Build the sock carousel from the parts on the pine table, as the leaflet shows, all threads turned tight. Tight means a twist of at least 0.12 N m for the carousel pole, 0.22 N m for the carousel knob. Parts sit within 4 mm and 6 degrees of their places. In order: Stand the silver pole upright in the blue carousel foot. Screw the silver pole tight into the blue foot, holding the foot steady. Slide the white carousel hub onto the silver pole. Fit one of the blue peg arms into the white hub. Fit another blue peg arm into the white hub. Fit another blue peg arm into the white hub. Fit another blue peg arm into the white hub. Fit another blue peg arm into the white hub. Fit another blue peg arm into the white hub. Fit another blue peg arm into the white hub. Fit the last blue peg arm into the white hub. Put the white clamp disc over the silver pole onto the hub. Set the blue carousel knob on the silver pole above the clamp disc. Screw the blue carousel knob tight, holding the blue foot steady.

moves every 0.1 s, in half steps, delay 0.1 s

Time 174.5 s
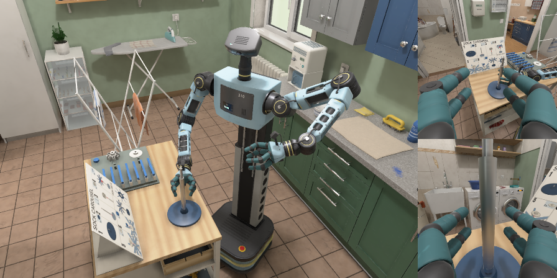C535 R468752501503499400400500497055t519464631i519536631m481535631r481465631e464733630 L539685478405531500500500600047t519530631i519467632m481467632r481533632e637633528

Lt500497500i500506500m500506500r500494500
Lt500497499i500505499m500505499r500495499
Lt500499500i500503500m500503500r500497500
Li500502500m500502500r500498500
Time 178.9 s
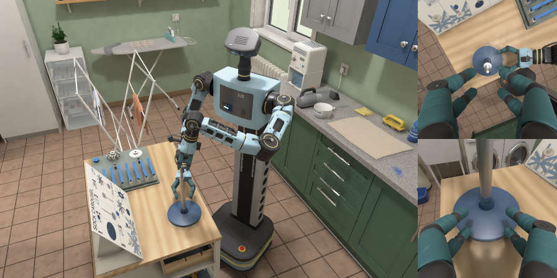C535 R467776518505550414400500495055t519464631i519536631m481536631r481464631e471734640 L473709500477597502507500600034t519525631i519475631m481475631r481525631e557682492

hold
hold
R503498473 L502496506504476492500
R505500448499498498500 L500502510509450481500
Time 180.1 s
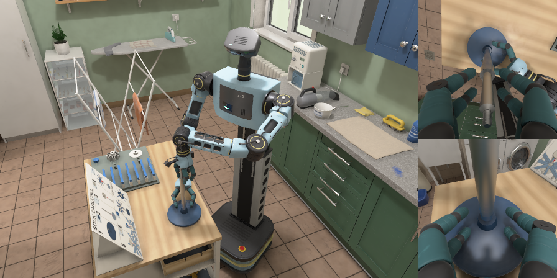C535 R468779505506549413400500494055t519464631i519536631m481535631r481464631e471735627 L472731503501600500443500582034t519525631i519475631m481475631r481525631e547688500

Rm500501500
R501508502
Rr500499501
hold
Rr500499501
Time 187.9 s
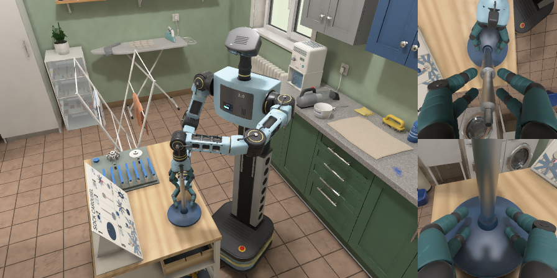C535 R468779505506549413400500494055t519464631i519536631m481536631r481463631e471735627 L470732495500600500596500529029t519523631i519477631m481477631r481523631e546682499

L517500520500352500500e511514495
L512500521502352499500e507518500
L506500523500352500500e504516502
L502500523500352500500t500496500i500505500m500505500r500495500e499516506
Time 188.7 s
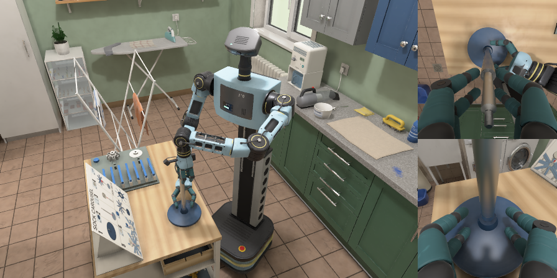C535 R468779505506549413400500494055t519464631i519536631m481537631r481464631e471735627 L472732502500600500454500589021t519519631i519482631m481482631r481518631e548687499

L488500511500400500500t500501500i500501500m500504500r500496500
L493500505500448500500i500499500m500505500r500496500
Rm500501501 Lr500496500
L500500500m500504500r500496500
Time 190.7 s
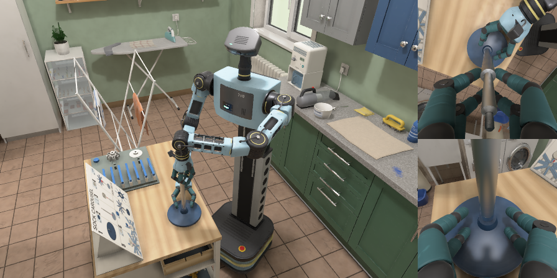C535 R468779505505549413400500494055t519464631i519536631m481536631r481464631e471735627 L471732496501600500577500564015t519517630i519485631m481496630r481505630e547683499

L478498496501648502500
L478498501500648500500
L479498505500648500500
Rm500502500r500503500 L481498511500648500500
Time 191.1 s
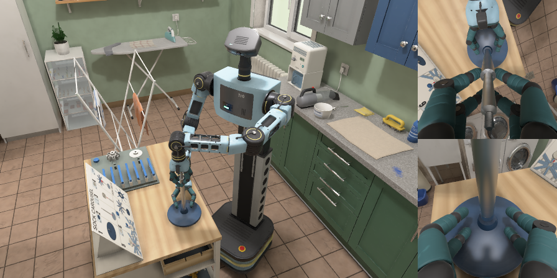C535 R468779505505549413400500494055t519464631i519536631m481536631r481465631e471736627 L467732495500600500598500482015t519517630i519485631m481496630r481505630e543680501

L483498514500646500500
Rr500502500 L487498516500646500500e484488512
L492498520500648500500e490488507
L496498522500648500500e497488502
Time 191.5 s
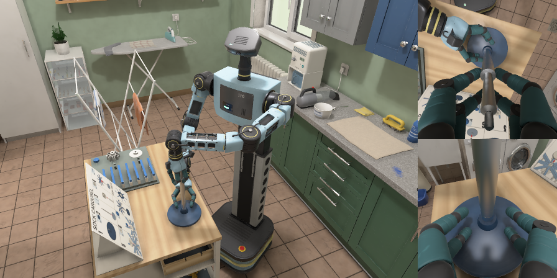C535 R468779505506549413400500494055t519464631i519536631m481536631r481466631e471735627 L464732498500600500550500413015t519516630i519485631m481496630r481505630e540679503

Rr500501501 L501498522500648500500
L505498521500648500500
Rr500500501 L511498519500648500500
Rm500501500 L514498517500648500500
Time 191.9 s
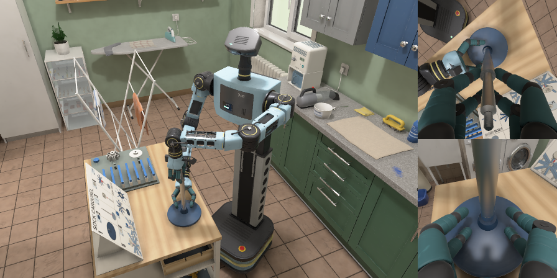C535 R468779505506549413400500494055t519464631i519536631m481536631r481466631e471735627 L464732502500600500466500406015t519516630i519485631m481496630r481505630e540678503

Rr500499500 L519498513500648500500
L519498509500632500500t500488495i500521490m500519489r500481489e517494486
Rr500498500 L513498505500592500500t500498500i500504499m500503499r500497499
L507498503500550500500t500502500i500498500m500498500r500502500
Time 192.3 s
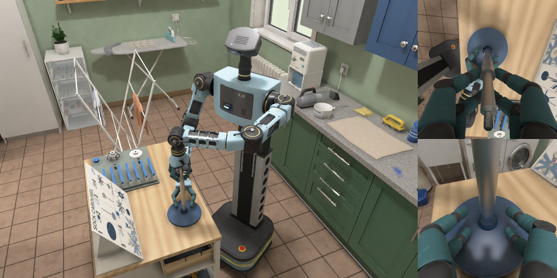C535 R468779505506549413400500493055t519464631i519536631m481536631r481466631e471735627 L467732504500600500407500464016t519516630i519485631m481496630r481506630e543678501

Lt500504500i500497500m500496500r500504500
Rr500498501 Lt500507500i500494500m500490500r500510500
Lt500507500i500494499m500486500r500513500
Rr500497501 Lt500502501i500496500m500487501r500511501
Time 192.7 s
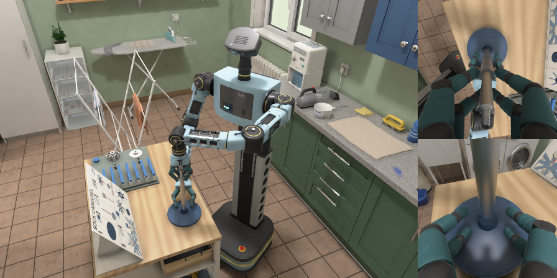C535 R468779505506549413400500493055t519464631i519536631m481536631r481465631e471735627 L467732505500600500401500485025t519521630i519480631m481491630r481511630e544677500

Lt500499501i500499500r500507501
Rr500497500 L500500500500482500500i500501500
L492500496500436500500m500498500r500502500
L487500492500392500500
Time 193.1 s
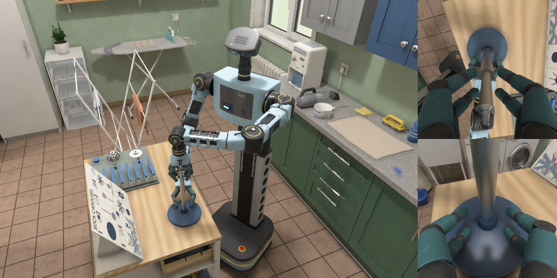C535 R468779505506549413400501493055t519464631i519536631m481536631r481465631e470735627 L467732505500600500401500483030t519523631i519477631m481479631r481521631e544678500

L482500488500362500500
Rr500496501 L485500486500354500500e483500514
L487500482500352500500e486496512
L494498477498352501500
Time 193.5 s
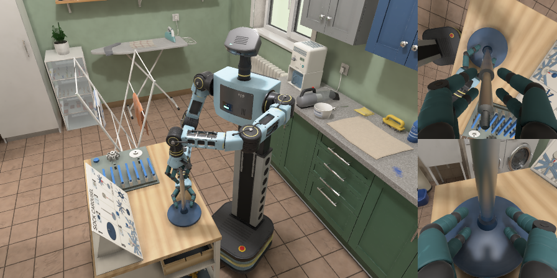C535 R468779505506549413400500494055t519464631i519536631m481536631r481465631e471735627 L464732503500600500436500423029t519522631i519477631m481478631r481522631e541678503

Rr500496500 L498498477498352501500
L503498476498352501500
Rm500503501 L508500477500352500500
L514500478500352500500e510504493
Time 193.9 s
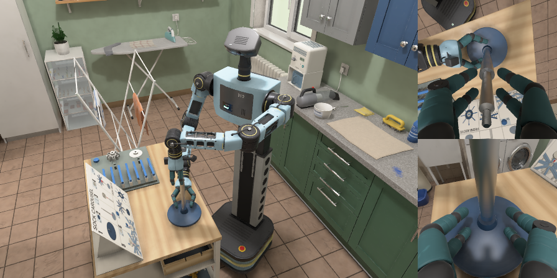C535 R468779505506549413400500493055t519464631i519536631m481535631r481465631e471735627 L463732499500600500518500402029t519522631i519477631m481478631r481522631e540679503

Rr500495500 L519500482500352500500e514502488
L522500487500352500500
L523500491500352500500
Rr500499501 L524500495500352500500
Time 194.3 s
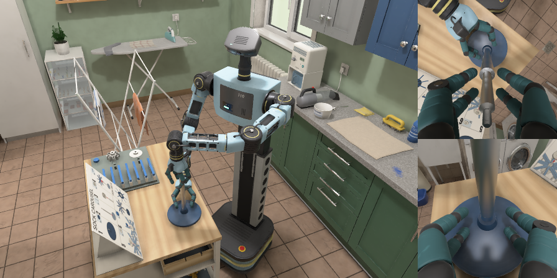C535 R468779505505549413400500494055t519464631i519536631m481536631r481461631e471735627 L466732496500600500587500451029t519522631i519477631m481478631r481522631e542679502

L524500500500352500500
Rr500501500 L523500505500352500500e522512487
Rm500503500r500502500 L523500511500352500500e521510488
L520500515500350500500
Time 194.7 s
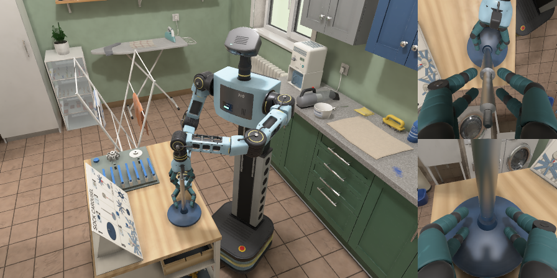C535 R468779505505549413400500494055t519464631i519536631m481536631r481461632e471735627 L470732496500600500594500535029t519522631i519477631m481478631r481522631e546682499

Rr500503500 L517500520500350500500
L512500521500352500500
Rr500504500 L506500523500352500500
L500500524500352500500t500495500i500505500m500505500r500495500e497514507
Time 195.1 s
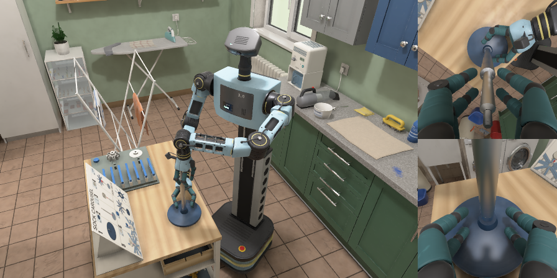C535 R468779505505549413400500494055t519464631i519536631m481536631r481461631e471735627 L473732498500600499532500595029t519522631i519477631m481478631r481522631e549685498

L496500525500352500500e490512510
Rr500505500 L492500523500352500500t500495500i500505500m500505500e486512512
Rr500505499 L487500519500352500500t499500500i500505500m500505500r500495500e483514517
L485500513500370500500i500505500m500505500r500495500e483512517
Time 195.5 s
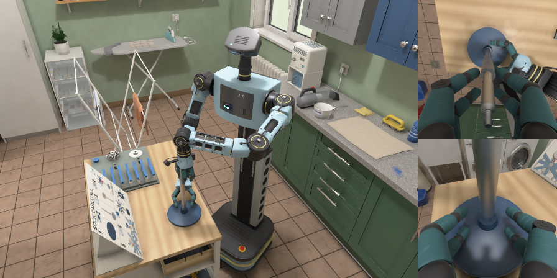C535 R468779505506549413400500494055t519464631i519536631m481537631r481462631e471735627 L472732502500600500448500586021t519518631i519482631m481482631r481518631e548687499

Rr500505499 L489500508500414500500i500502500m500505500e486506512
Rm500502501 Li500499500m500505500r500495500
Rr500504500 L500500503500488500500m500505500r500495500
Lm500505500
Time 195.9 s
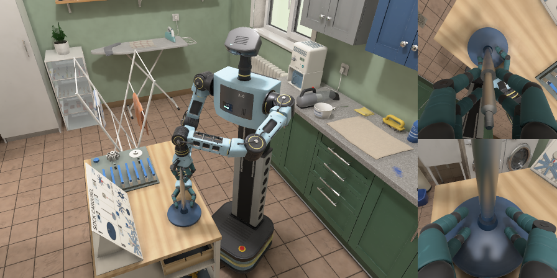C535 R468779505505549413400500494055t519464631i519536631m481536631r481464631e471735627 L470732504500600500409500542020t518519631i519483632m481488631r481513631e546689501

Lm500505500r500495500
Li500501500m500505500r500495500
L503500498500518500500m500504500r500495500
L510500493500564500500t501493498i500511496m500509496r500491496
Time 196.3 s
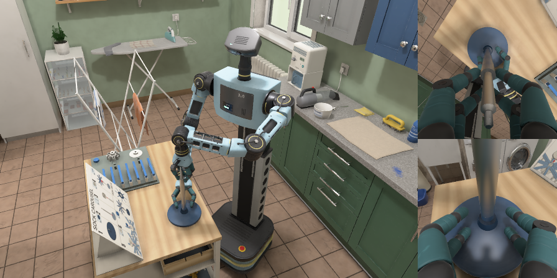C535 R468779505505549413400500494055t519464631i519536631m481536631r481464631e471735627 L470732504500600500409500541021t518519631i519482631m481493631r481508631e546689501

L514500488500608500500t501484494i500524489m500522487r500479488
L516500484500636500500t500477489i500534481m500531477r500470478
Rm500502500 L513500481500646500500t500477489i500533481m500531477r500470478e514484485
L508498477500648500500e508478487
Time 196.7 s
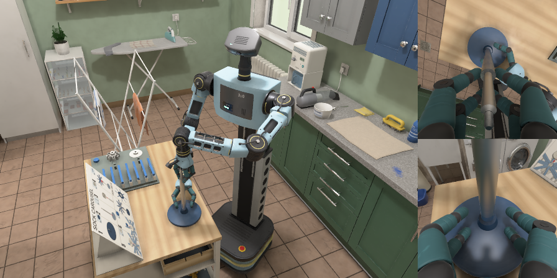C535 R468779505505549413400500494055t519464631i519536631m481536631r481464631e471735627 L472732503500600500440500580016t519517630i519485631m481495630r481505630e547688500

Rr500503501 L503498476500648500500m500530478e505474489
L498498477502648499500
L494498477500648500500
Rr500502500 L489500481501648502500
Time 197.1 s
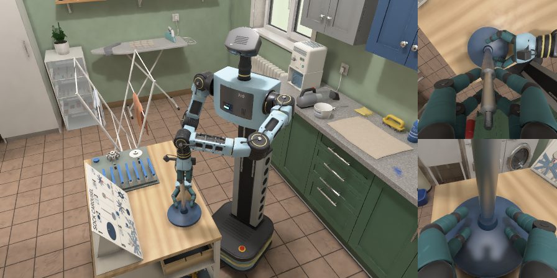C535 R468779505506549413400500494055t519464631i519536631m481536631r481465631e471735627 L473732499500600499523500597015t519517630i519485631m481495630r481505630e549685498

L486500483501648502500
L482498488502648499500
L480498492500648500500
Rr500501500 L478498496500648500500e476480515
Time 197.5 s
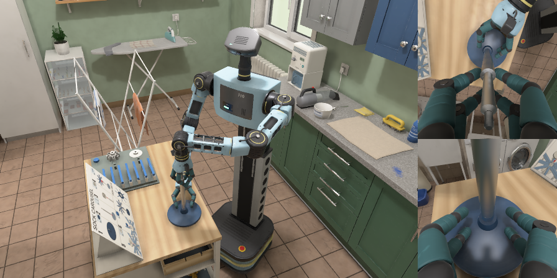C535 R468779505506549413400500494055t519464631i519536631m481536631r481465631e471735627 L470732496500600500589500545015t519516630i519485631m481495630r481505630e547682499

L478498501500648500500e477482516
L480498507500648500500e474480516
L481498511500648500500
L486498515500648500500i501533480
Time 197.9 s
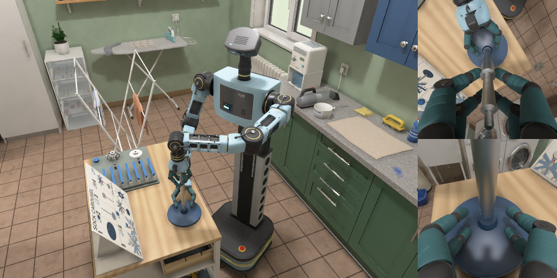C535 R468779505506549413400500494055t519464631i519536631m481536631r481464631e471735627 L466732496500600500592500461015t519516630i519485631m481495630r481505630e542680501

L488498518500648500500
L492498520500648500500
L498498521500648500500i501533480
Rr500501500 L503498522500648500500i501533480e503492498
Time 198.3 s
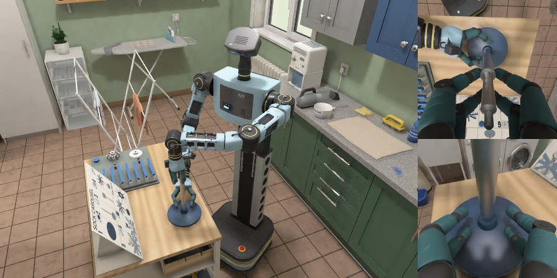C535 R468779505506549413400500494055t519464631i519536631m481536631r481464631e471735627 L464732499500600500529500404015t519516630i519485631m481495630r481505630e540679503

L508498521500648500500i501533480
L512498521500648500500i502533480
L517498517500648500500i502533480
L519498513500648500500i502533480
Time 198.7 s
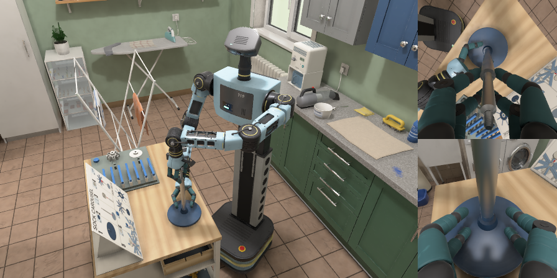C535 R468779505506549413400500494055t519464631i519536631m481536631r481464631e471735627 L464732503500600500445500416015t519516630i519485631m481495630r481505630e541678502

L520498508500632500500t500487495i501521490m500520489r500481489e512494486
L515498504500590500500t500498500i500504499m500504499r500497499
Rr500500499 L508498501500548500500t500502500i500498500m500498500r500502500
Rr500500499 L504500499500518500500t500504500i500497500m500496500r500503500
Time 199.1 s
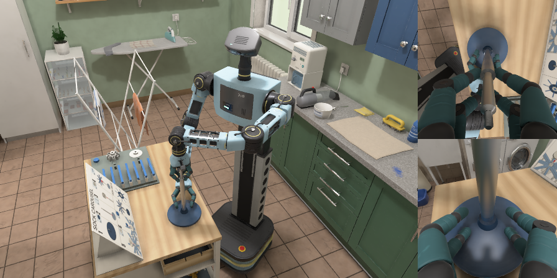C535 R468779505506549413400500494055t519464631i519536631m481536631r481465631e471735627 L467732505500600500402500478017t519517631i519484631m481495631r481506630e544678500

Rr500499500 Lt500507500i500493500m500489500r500510500
Rr500500501 Lt500508500i500493500m500486500r500514500
L501500502t500502500i500496500m500488500
Rm500502501 Lt500498500i500499500m500492500r500508500
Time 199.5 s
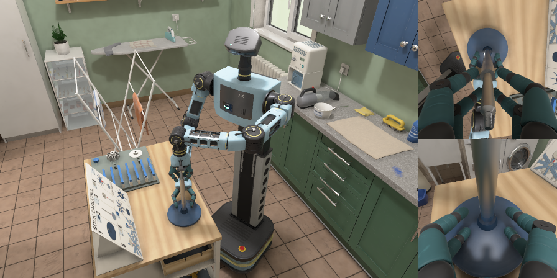C535 R468779505505549413400500494055t519464631i519536631m481536631r481464631e471735627 L468732504500600500401500486030t519524631i519478631m481485631r481515631e544678500

Li500501500
L500500500500498500500
L494500499500460500500
L487500495500414500500
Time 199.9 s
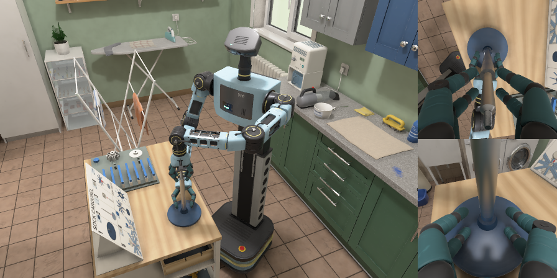C535 R468779505506549413400500494055t519464631i519536631m481536631r481464631e471735627 L468732505500600500401500486029t519522631i519477631m481478631r481522631e544678500

L483500490500374500500
L481500487500358500500e480498517
L486498483500352500500
L489498481498352501500
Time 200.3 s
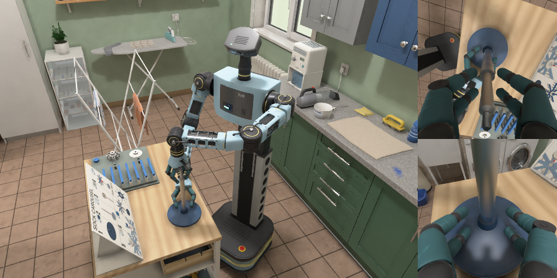C535 R468779505506549413400500494055t519464631i519536631m481536631r481464631e471735627 L465732503500600500427500432029t519522631i519477631m481477631r481523631e541678502

L495500476500350500500
Rm500503500 L500500476500352500500
L505500477500352500500
L509498479498352501500e507500493
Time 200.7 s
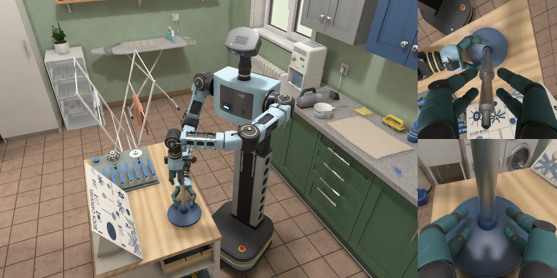C535 R468779505506549413400500494055t519464631i519536631m481536631r481464631e471735627 L464732500500600500506500400029t519522631i519477631m481477631r481523631e540679503

Rr500499500 L513500481497352500500
L517500483500352500500
L522500487500352500500
L524500493500352500500
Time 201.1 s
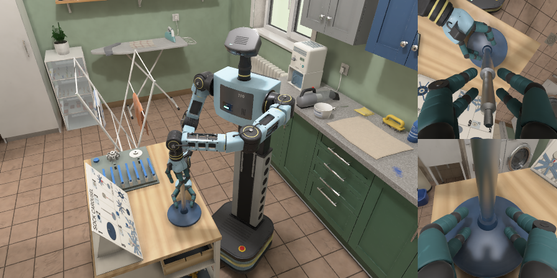C535 R468779505506549413400500494055t519464631i519536631m481536631r481464631e471735627 L465732496500600499580500441029t519522631i519477631m481477631r481523631e541679502

Rm500503500 L526500499500350500500e523510484
Rr500499500 L525500504500350500500e521508485
L523500508500352500500
L521500512500352500500
